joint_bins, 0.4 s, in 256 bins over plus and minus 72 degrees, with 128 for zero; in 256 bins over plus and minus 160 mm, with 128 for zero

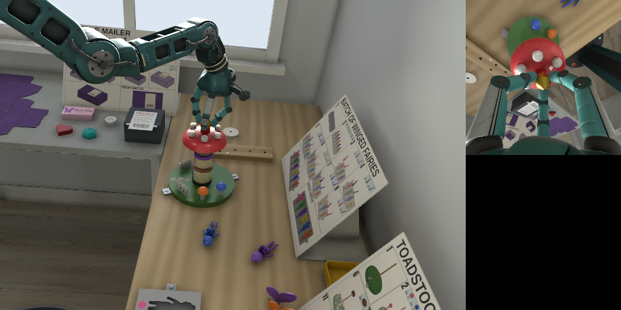R joints -24 38 61 -9 -71 -162, 563 208 223, -18 -3 -98, -98 -12 18, 24, tips 0 -22 152, 17 10 153, -17 10 152. Torso joints 832. Base. Camera 328 -697 785, 27 77 -58, 96 -27 10

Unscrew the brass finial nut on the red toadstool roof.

126 132 120 104 113 190 58 128 123 128 133 131 128 123 131 128 128 128 128 128
